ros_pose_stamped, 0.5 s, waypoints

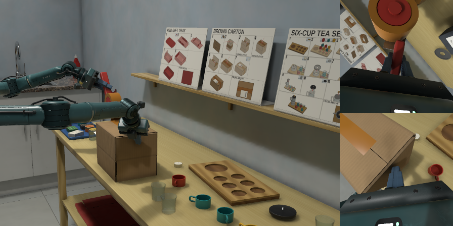R 681 -48 172, 34 54 -77, 85 -53 0, 0. L 649 349 327, 85 -25 -47, -12 78 -62, 22. Base. Camera 263 -1509 616, 35 91 -21, 94 -35 1
right_pose: {position: {x: 0.6813, y: -0.0484, z: 0.1716}, orientation: {x: -0.821, y: -0.458, z: -0.299, w: 0.165}}
right_gripper: {position: 0.0000}
left_pose: {position: {x: 0.6486, y: 0.3492, z: 0.3271}, orientation: {x: -0.210, y: 0.831, z: -0.261, w: 0.444}}
left_gripper: {position: 0.0218}
base: {forward: 0.0000, left: 0.0000, turn_left: 0.000}

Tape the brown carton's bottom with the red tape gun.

right_pose: {position: {x: 0.6807, y: -0.0471, z: 0.1721}, orientation: {x: -0.820, y: -0.459, z: -0.300, w: 0.166}}
left_pose: {position: {x: 0.6553, y: 0.2919, z: 0.3572}, orientation: {x: -0.155, y: 0.862, z: -0.153, w: 0.457}}
left_gripper: {position: 0.0002}
base: {forward: 0.0002, left: -0.0001, turn_left: 0.000}
